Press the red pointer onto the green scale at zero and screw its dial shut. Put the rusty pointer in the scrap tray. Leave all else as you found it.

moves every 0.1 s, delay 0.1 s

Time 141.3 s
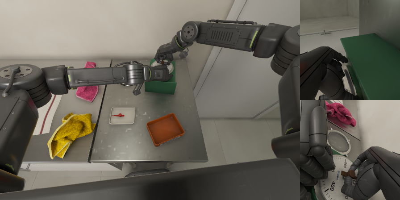C557 R517609374499600500408499539000t514530589i515549591m505537555r492534550l483533546e587546314 L515615362511563576401502513060t511509602i513411604m505464563r492466556l482467550e422565304 E494557

R500484500
R500490500
Rt505520488m500501499r500501499l500501499
hold
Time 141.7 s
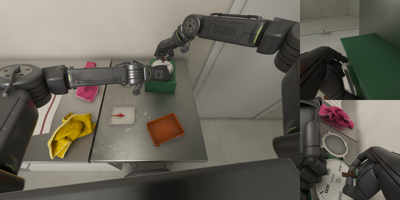C557 R517604374499600500408499539000t513531588i516549591m505537554r492534549l482533544e587544313 L515615362511563576401502513060t511510602i513411604m505464563r492466556l482467550e422565304 E494557

Li508505502
hold
Rt505516491i504481487r499501499l500501499 L499501498
Rt504512494i503485490 L499492496
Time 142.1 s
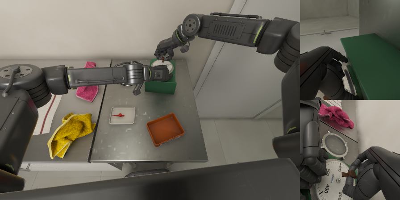C557 R517604374499600500408499539000t513531589i516549591m505538553r492534548l482534543e587544313 L515615362512563576401502513060t511509602i513410604m505464563r492466556l482467550e422565304 E494557

Rt504510496i503487492 L496483494498500502500t502497500
Rt502508496i502489493r500501499 L490476492497499501500
Rt502508497i502490494 L478475492494497500500t497502501i499500500
Rt501507497i501491495 L463478492488494500500t499504501i495496499
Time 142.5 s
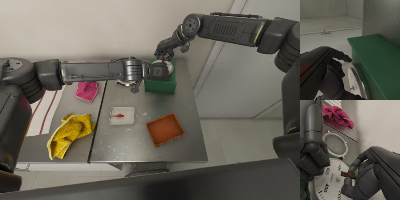C557 R516604374499600500408499539002t515529590i517548591m505538553r491536547l482535543e587544312 L513609360510566575401501513054t513506603i521415606m505464563r492466556l482467550e420560303 E494557

R499497491t502506497 L450483494484492499500t498503500i494496498
R500493480i502493496 L442485495481491499500t501501500i495497499
R500490466500496500500t501506497e516487490 L440486495480491498500t501501500i497499499
R501491454500489500500i501494497 L439485496480490498500t501501500
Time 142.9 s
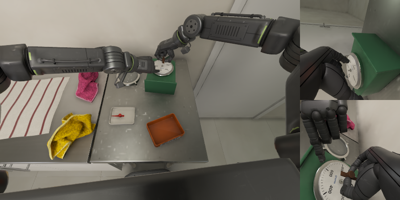C557 R517603370499600500408499538003t515528590i516548591m505538553r492536547l482535543e589543311 L496604358505578562400503503060t512510603i514412604m505464563r492466556l482467550e411547300 E494557

R501494446500483500500 L440485496480490498500
R502497443500479500500 L440485495479490498500e470494476
R501499443500478500500 L440486495479491498500e471503476
R501500443499477499500t501506498 L440486495479491498500e474506477
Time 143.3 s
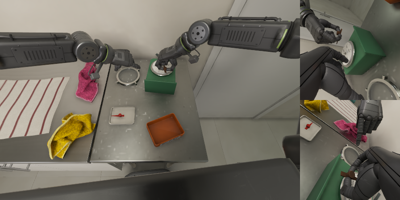C557 R517601352499600501402499520003t515528590i515548591m505538553r492536547l482535543e597540306 L475599357500591542401505490061t513511603i513411604m505464563r492466556l482467550e400537292 E494557

R501500442499477499500 L440487496480491498500e478506479
R502500442499477500500 L440486496480491498500e483504483
R502503443499477500500 L442487496481491498500e486504485
R502508445499477500500 L446488496482492499500e491502490
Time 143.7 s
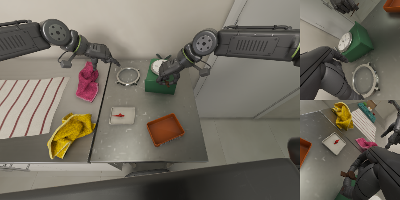C557 R518601333500600501400500493003t515527590i515548591m505538553r492536547l482535543e603541302 L454595355500598519402504479061t513511603i513411604m505464563r492466556l482467550e391539284 E494557

R501516447499478500500 L454490496485493499500e494500493
R501526449499480500500 L466493497488495500500
R501534452499483500500 L478495498492497500500
R502538456500485500500
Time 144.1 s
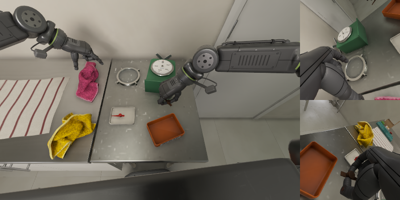C557 R518607315500600501405500468003t515527590i515548591m505538553r492536547l482535543e606544300 L440592353500600502404501471061t513511603i513411604m505464563r492466556l482467550e388539280 E494557

R502534463500488500500
R501527472500491500500e496510504
R500517482500494500500
R500509491 L500500499
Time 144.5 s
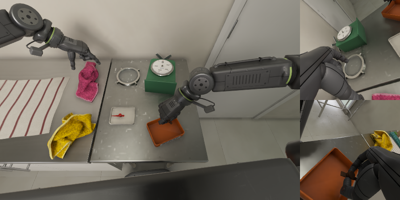C557 R518619303500600500410500456003t515527590i515548591m505538553r492536547l482535543e606549300 L438591353500600500404500471061t513511603i513411604m505464563r492466556l482467550e388539280 E494557

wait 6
L501499499
hold
hold
hold
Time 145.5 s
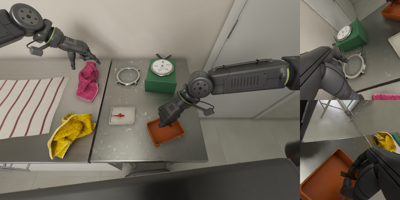C557 R518620302500600500411500454003t515527590i515548591m505538553r492536547l482535543e605550300 L438591353500600500404500471061t513511603i513411604m505464563r492466556l482467550e388539280 E494557

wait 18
R501509496
R502518495
R502525494499500500500
R502526495
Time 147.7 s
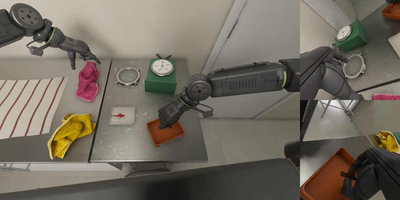C557 R518624301500600500411500454003t515527590i515548591m505538553r492536547l482535543e605551301 L438591353500600500404500471061t513511603i513411604m505464563r492466556l482467550e388539281 E494557

R501525495
R501522497
R500519498
R500516498
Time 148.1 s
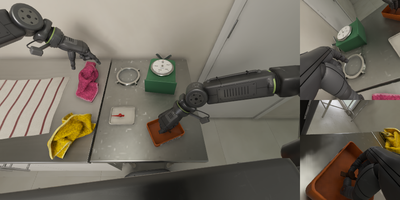C557 R519632300500600499411500454003t515527590i515548591m505538553r492536547l482535543e604556301 L438591353500600500404500471061t513511603i513411604m505464563r492466556l482467550e388539280 E494557

Rt500506497
R501505499
hold
hold
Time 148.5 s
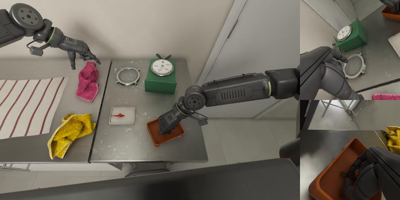C557 R519636300500600499411499454003t515527590i515548591m505538553r492536547l482535543e603558302 L438591353500600500404500471061t513511603i513411604m505464563r492466556l482467550e388539281 E494557

L501500499
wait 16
Rt500504499i500497499
Rt500501500i500499500
Rt500499500i500501500
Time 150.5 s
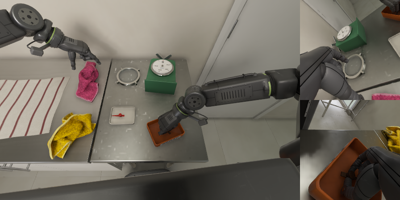C557 R519636300500600499411499454003t515527590i515548591m505538553r492536547l482535543e603558302 L438592353500600500404500471061t513511603i513411604m505464563r492466556l482467550e388539281 E494557

Rt500498500i500501500
Rt501498500i500502500
Rt500497500i499503500
Rt500496500i499504500
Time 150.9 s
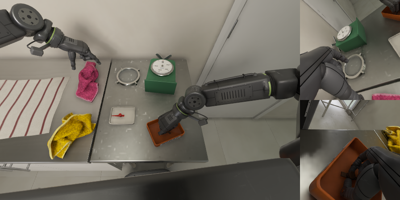C557 R519636300500600499411499454006t515525589i516549590m505538553r492536547l482535543e603558302 L438592353500600500404500471061t513511603i513411604m505464563r492466556l482467550e388539281 E494557

Ri499504501
R500496499t500497501e499495502
R500483499i499503501
R498469500t500500501
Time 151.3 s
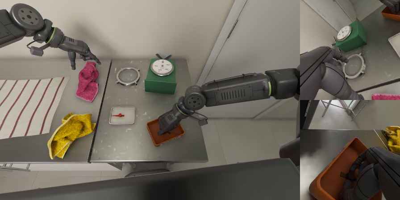C557 R519635300500600499411499454011t514522590i515553591m505538553r492536547l482535543e603557302 L438592353500600500404500471061t513511603i513411604m505464563r492466556l482467550e388539281 E494557

R494456501500502500500t500502500m500499504r500500501l500499501
R485454504500505500500t500502500m500500505r500498505l500498504
R469467511500511500500m500500505r500499504l500499503e481480517
R454483517500517500500i500500501m500500505r500499506l501499505e464487528
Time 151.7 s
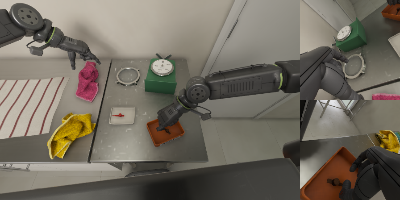C557 R517623301500600500410500456010t514523590i515555591m505537556r492535548l482534544e604552302 L438591353500600500404500471061t513511603i513411604m505464563r492466556l482467550e388539281 E494557

R444495521500520500500m500499504e454492533
R440499522500521500500m500499503r500499504l501500503e449497531
R439500521500521501500m500500502r500500502e447500528
R440500521501522501500l500500501
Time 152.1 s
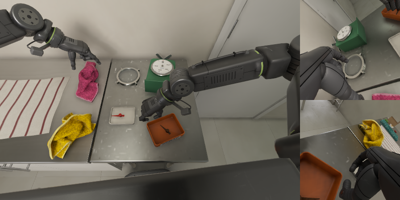C557 R500619308501600499403501476010t514523590i515555592m505536561r492534554l482533549e590548311 L438592353500600500404500471061t513511603i513411604m505464563r492466556l482467550e388539280 E494557

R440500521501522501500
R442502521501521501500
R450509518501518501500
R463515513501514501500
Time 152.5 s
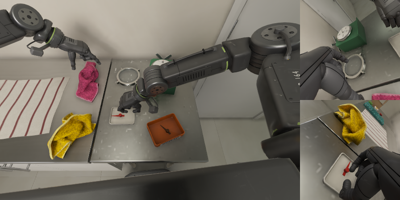C557 R479619315501600499400501501010t514523590i515555592m505537562r492534555l482533550e572550319 L438592353500600500404500470061t513511603i513411604m505464563r492466556l482467550e388539280 E494557

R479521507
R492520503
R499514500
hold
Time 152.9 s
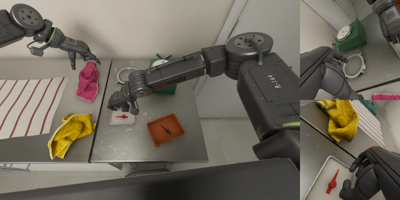C557 R469625319501600499401501513010t514523590i515555592m505537562r492534555l482533550e563556320 L438592353500600500404500471061t513511603i513411604m505464563r492466556l482467550e389539280 E494557

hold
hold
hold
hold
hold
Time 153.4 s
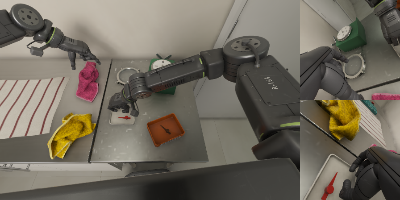C557 R469627319500600500401500514010t514523590i515555592m505537562r492534555l482533550e563558320 L438592353500600500404500471061t513511603i513411604m505464563r492466556l482467550e389539280 E494557

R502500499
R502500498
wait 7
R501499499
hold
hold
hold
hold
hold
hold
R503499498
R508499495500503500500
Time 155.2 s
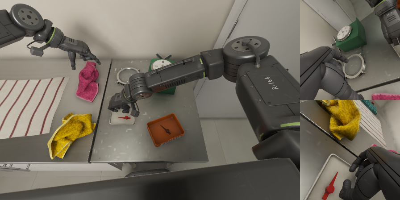C557 R469627319500600500401500514010t514523590i515555592m505537562r492534555l482533550e563558320 L438592353500600500404500471061t513511603i513411604m505464563r492466556l482467550e389539280 E494557

R514499492501507501500
R517499490501508501500
R516499490501507501500
R511500493500504500500
